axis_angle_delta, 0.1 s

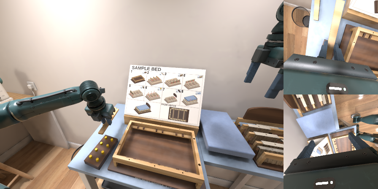R 548 -257 350, 0 0 -100, -100 0 0, 110. L 471 301 123, 29 1 -96, 5 -100 1, 21. Base. Head 16 29. Camera 117 25 503, 84 24 -48, 27 -96 0

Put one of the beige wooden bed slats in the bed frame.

right position: 0.0 0.0 0.0
left position: -2.6 -4.1 0.0; rotation: -0.35 0.94 0.04 0.4; gripper: 0.0
base: 0.0 0.0 0.0
